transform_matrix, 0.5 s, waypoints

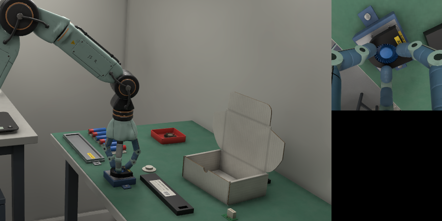R 375 -183 47, 0 0 -100, 18 -98 0, 32, tips 0 -24 146, 21 11 146, -21 12 146. Base. Camera -679 -1294 683, 71 64 -29, 68 -73 7
matrix: 0.984 0.176 0.000 0.375 0.176 -0.984 0.003 -0.183 0.001 -0.003 -1.000 0.047; gripper: 0.032; thumb: 0.000 -0.024 0.146; index: 0.021 0.011 0.146; middle: -0.021 0.012 0.146
base: 0.000 0.000 0.000

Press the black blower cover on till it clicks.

matrix: 0.984 0.176 -0.006 0.375 0.176 -0.984 0.009 -0.183 -0.004 -0.010 -1.000 0.054; gripper: 0.031; thumb: 0.000 -0.023 0.146; middle: -0.020 0.012 0.146
